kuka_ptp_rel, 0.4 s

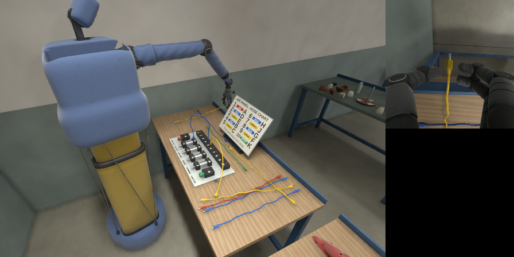R joints 49 96 -119 56 -26 35 -99, 110 -1152 894, -1 0 -100, -98 18 1, 31, tips 0 -27 158, 15 26 160, -15 26 160. Torso joints 924. Base. Camera -1199 85 1847, 70 -43 -57, -54 -84 -2

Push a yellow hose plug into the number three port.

PTP_REL {A1 -1.04, A2 4.79, A3 5.08, A4 5.87, A5 -4.14, A6 -3.15, A7 -3.06}
GRIP(30.7)
